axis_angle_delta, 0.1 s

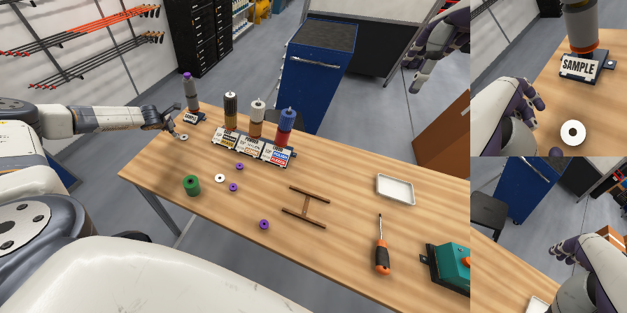R 610 -134 456, 0 0 -100, 100 0 0, 96, tips 15 -12 123, 21 106 124, 4 106 125, -13 107 122, -28 104 102. L 572 541 55, 23 -20 -95, -66 -75 0, 33, tips 16 -13 109, 16 -80 109, 6 -43 74, -10 -40 66, -22 -39 59. Base. Head 25 51. Camera 118 33 644, 57 27 -78, 43 -90 0

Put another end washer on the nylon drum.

right position: 0.0 -0.1 0.0
left position: -0.1 0.3 -0.9; rotation: 0.39 -0.79 -0.46 0.1; gripper: 3.3; thumb: 0.0 0.0 0.0; index: 0.0 0.0 0.0; middle: 0.0 0.0 0.0; ring: 0.0 0.0 0.0; little: 0.0 0.0 -0.1
